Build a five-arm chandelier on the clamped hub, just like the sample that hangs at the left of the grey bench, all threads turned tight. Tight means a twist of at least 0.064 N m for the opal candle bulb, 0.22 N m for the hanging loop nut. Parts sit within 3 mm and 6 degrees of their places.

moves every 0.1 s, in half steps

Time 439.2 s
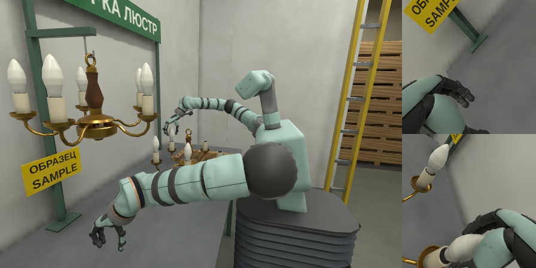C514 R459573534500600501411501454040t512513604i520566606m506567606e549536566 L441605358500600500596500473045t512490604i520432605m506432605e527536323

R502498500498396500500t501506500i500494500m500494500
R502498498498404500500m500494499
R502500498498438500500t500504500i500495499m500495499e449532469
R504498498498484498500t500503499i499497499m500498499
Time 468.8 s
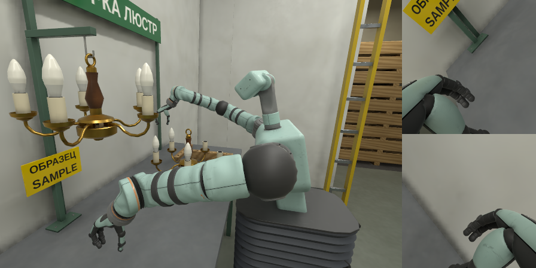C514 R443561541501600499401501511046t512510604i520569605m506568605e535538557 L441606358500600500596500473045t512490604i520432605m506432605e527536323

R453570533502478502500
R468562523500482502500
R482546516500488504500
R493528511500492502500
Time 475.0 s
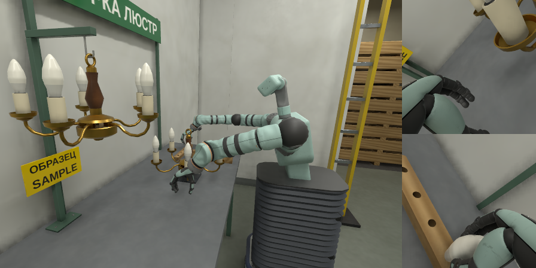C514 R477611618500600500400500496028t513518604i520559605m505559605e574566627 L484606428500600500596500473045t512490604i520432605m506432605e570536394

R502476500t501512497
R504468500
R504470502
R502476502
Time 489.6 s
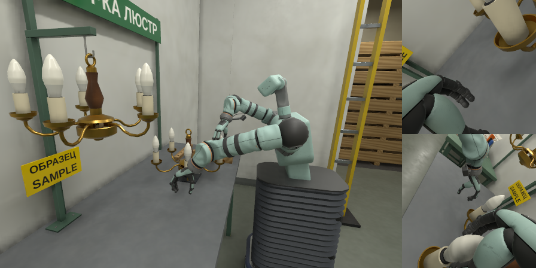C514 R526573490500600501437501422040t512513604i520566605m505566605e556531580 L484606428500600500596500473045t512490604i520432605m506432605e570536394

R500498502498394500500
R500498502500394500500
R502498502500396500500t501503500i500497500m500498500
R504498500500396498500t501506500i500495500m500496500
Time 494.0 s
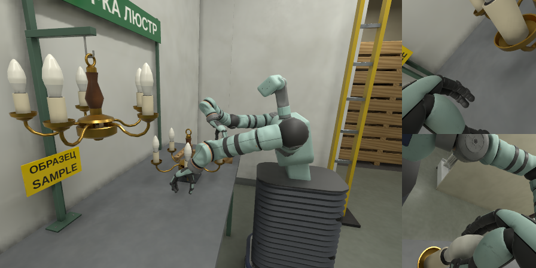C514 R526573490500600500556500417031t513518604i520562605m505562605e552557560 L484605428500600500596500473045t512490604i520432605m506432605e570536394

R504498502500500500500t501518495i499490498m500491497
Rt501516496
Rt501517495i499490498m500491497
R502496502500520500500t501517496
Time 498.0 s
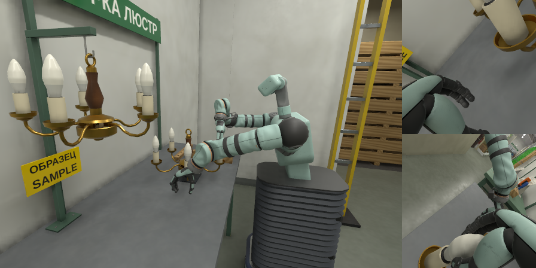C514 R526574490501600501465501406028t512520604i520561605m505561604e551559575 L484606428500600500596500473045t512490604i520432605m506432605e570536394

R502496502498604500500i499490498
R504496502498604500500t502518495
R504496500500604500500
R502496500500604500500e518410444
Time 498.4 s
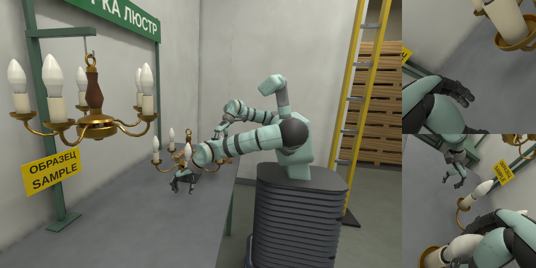C514 R526574490501600500409501459028t512519604i521560605m505560604e553541575 L484606428500600500596500473045t512490604i520432605m506432605e570536394

R502496502500578502500e511456453
R502496502500534502500e497514472
R502496502500508500500e488552483
R500496502500512500500t502513497i499494499m500494499e490552483
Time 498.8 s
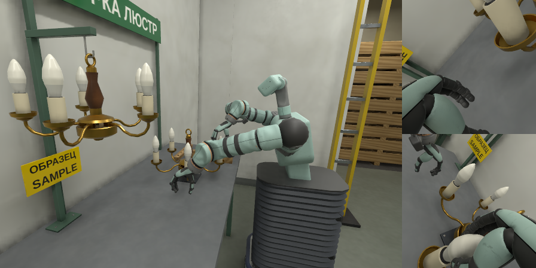C514 R526574490500600500401500484028t513519604i521560605m505559604e553540568 L483605428500600500596500473045t512490604i520432605m506432605e570536394

R502498502500548500500t500504500i500498500m500499500
R502498500500574500500t499500500i500501500m500501500
R502496500500554500500t499500500i500502500m500502500
R502496502500510500500t500499500i500503500m500503500e501502492
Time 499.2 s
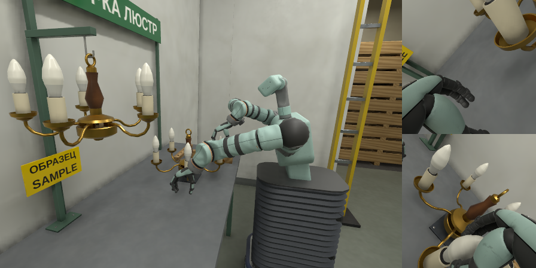C514 R526574489500600500402500522032t511517605i521561605m506561605e556533560 L484606428500600501596500473045t512490604i520432605m506432605e570536394

R502498504500454500500t501499500i500503500m500503500
R502498504500412500500t501496500i500504500m500504500
R502498504498398500500i500502500m500502500
R502498502498394500500m500502500e487594550
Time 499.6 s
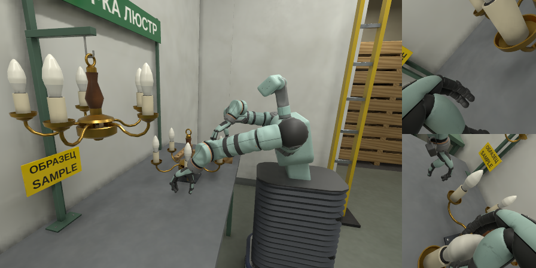C514 R526574490501600500408501460038t512514605i521565605m506565605e552549569 L483606429500600500596500473045t512490604i520432605m506432605e570536394

R502496502500394500500i500501500e497556545
R504496502500394500500e499540532
R504496502498394500500i499501500m500501500e499534514
R500498502498394500500
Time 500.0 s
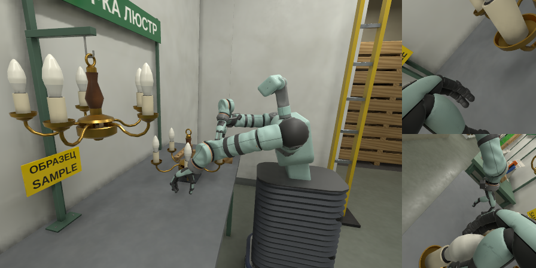C514 R526574490500600501465501406040t512513605i520566605m506566605e551559576 L484606428500600500596500473045t512490604i520432605m506432605e570536394

R500496500498394500500
R502498500498396498500t500504500i500497500m500497500
R504496500500396498500t500506500i500495500m500495500
R504496500500406500500
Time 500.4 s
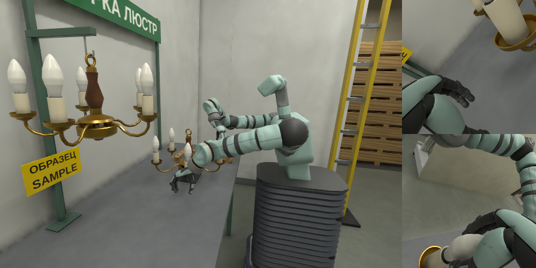C514 R526574490501600501542500409033t512517605i520563605m506563605e551560566 L484606428500600500596500473045t512490604i520432605m506432605e570536394

R504496502498444502500t500505500i500496500m500495500
Rt500501499i500500501m499500500
R502498504500498500500t501509498i500497499m500497499
Rt501516496i499493498m500494498
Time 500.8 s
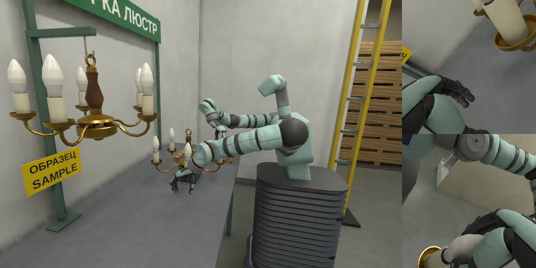C514 R526574490501600500556499417030t513519604i520562605m505562605e552558560 L484605428500600500596500473045t512490604i520432605m506432605e570536394

Rt501518495i499491497m500491497
R504496502502510502500i499491498
R504496502502548502500i499490498m500491497
R504496502500588500500t502517496e495530563
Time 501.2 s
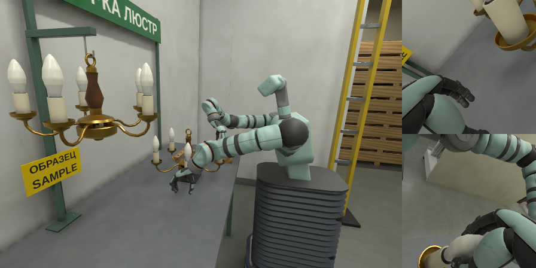C514 R526574490500600501534501406028t513520604i520561605m505561604e552559564 L484606428500600501596500473045t512490604i520432605m506432605e570536394

R502496504498602500500
R502496504498604500500
R502498502498604500500e498476542
R502498502500604500500
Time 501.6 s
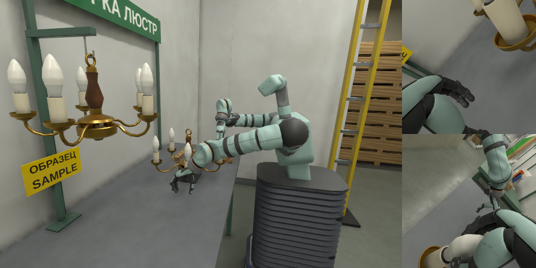C514 R526574490500600501457501410028t513520604i520561605m506560604e551558576 L484606428500600500596500473045t512490604i520432605m506432605e570536394

R502496502500604500500
R502496502498606500500e506424481
R502496502498606500500
R502496502500594502500e516424444
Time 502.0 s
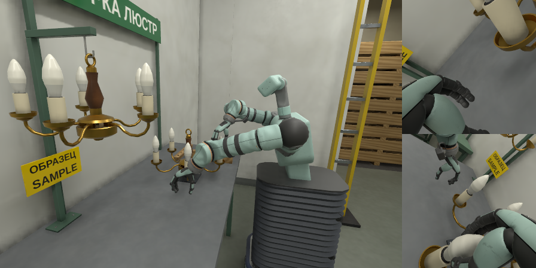C514 R526574490501600500405501467028t513519604i520560605m506560604e553541573 L484606428500600500596500473045t512490604i520432605m506432605e570536394

R502496502500556502500e506480459
Re492538481
Rt501517495i499492498m500493498e488562485
R500496502500528500500t500508498i499496499m500496499e499520472
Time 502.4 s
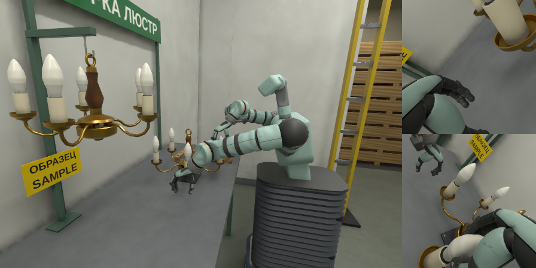C514 R526574490501600500401501486028t513519604i520560605m506560604e552544568 L483605428500600500596500473045t512490604i520432605m506432605e569536394

R502498502500570500500t499500500i500501500m500501500
R502496500500570502500t500499500
R502494502500534502500t500499500i500502500m500502500
R502498502500480500500t501499500i500503500m500503500
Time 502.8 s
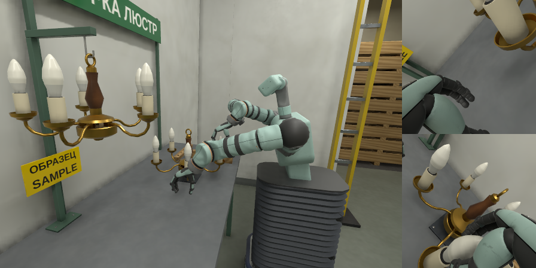C514 R526574489500600500402500520032t513517605i520562605m506562604e556534559 L484606428500600501596500473045t512490604i520432605m506432605e570536394

R502498504500430500500t500498500i500504500m500504500e473586547
R502498504500402500500t500497500
R500498504498396500500t500496500e483604552
R502498502498394500500e493560551
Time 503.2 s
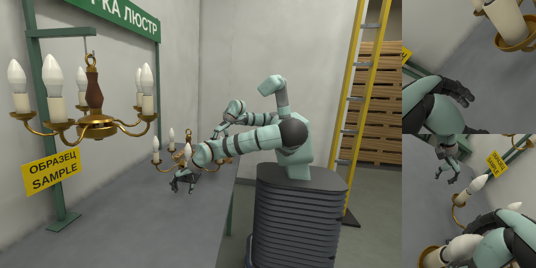C514 R526574490501600500413501451039t513514605i520565605m506565605e551553570 L483606428500600500596500473045t512490604i520432605m506432605e570536394

R504496500500394500500e498536542
R504494500498394500500m500501501e500534522
R502496502498394500500
R500498502498394500500
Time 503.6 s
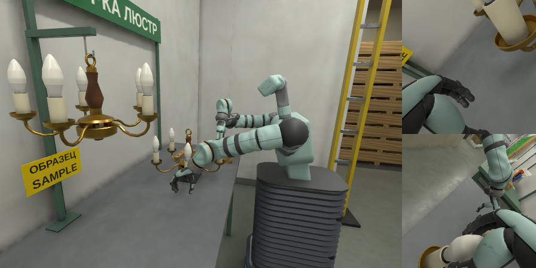C514 R526574490500600501475501403041t513512605i520565605m506566605e551560575 L484605428500600500596500473045t512490604i520432605m506432605e570536394

R500498502498396498500t500501500m500499500
R502496500498396500500t500505500i500495501m500495500
R504496500500396500500m500494500
R504498502500424500500t500505500m500495500
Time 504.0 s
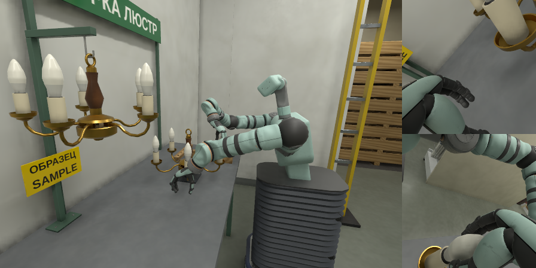C514 R526574490501600500549500413033t513516605i520562606m506562606e552560563 L484606428500600500596500473045t512490604i520432605m506432605e570536394

R504496502498466502500t500505500i500499500m500496500
R504496504500520502500t500503499i499497499m500498499
R502498504502572500500t500510498i499493498m500496498e495530547
R502498504502598500500t501517496i499491498m499492497
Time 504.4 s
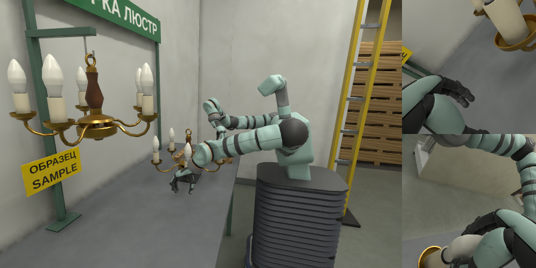C514 R526574490500600501524501403029t513519604i520561605m506561605e552561565 L484605428500600500596500473045t512490604i520432605m506432605e570536394

R502496504500604502500t502518495i499490498m499491497
R502496502498606502500t502518495i499489498m499490497e497490551
R502496502498606500500m500490497
R502496502498604500500
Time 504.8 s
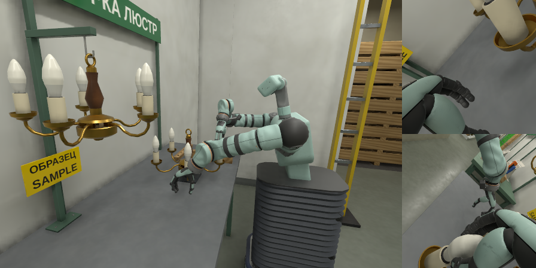C514 R526574490501600501447501415028t513519604i521560605m505559605e551558576 L484606428500600500596500473045t512490604i520432605m506432605e570536394

R502496502498604500500e504430496
R504496502498604500500
R504496500500604500500t502517496i498490498m500492498
R502496502500578502500t502516496i498491498e513442452
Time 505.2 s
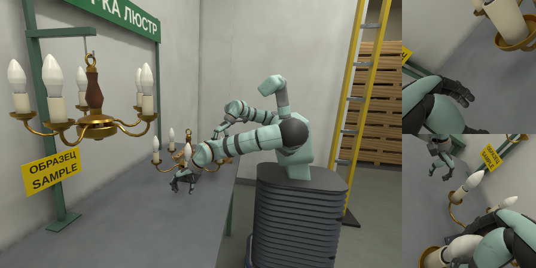C514 R526574490500600500403500475028t513519604i521559605m505559605e553540572 L484606428500600500596500473045t512490604i520432605m506432605e570536394

R502496502500536502500m500493498e501500472
R502496502500510500500t501512497i499493498m500494498e495528486
R502496502500536498500t500505499i500497499m500498499e507484471
R502498502500574500500t500499500i500501500m500501500e522444441
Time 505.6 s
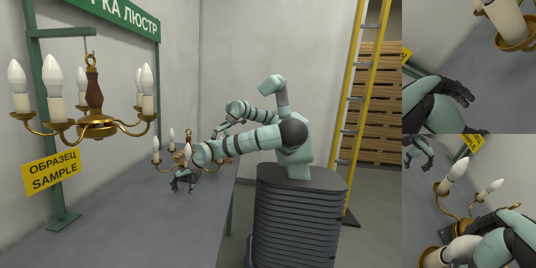C514 R526574490501600500400501502029t513517604i521559605m506559605e554538566 L483606428500600500596500473045t512490604i520432605m506432605e570536394

R504496500500564502500e519462448
R504494500500524502500t500499500i500502500m500502500
R502496504500472500500t500499500i500503500m500502500
R502498504500428500500t500496500i500505500m500505500
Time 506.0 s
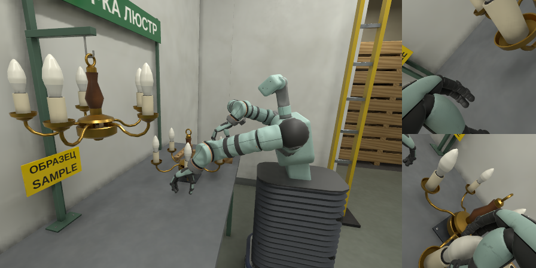C514 R526574489500600500400500505034t513516604i521562605m506562605e555535562 L484606428500600501596500473045t512490604i520432605m506432605e569536394

R502498504498408500500t500496500i500505500m500506500
R502498502498402500500m500504500e481612548
R502498502500402500500m500501500e490588539
R502498500500404500500e498546536
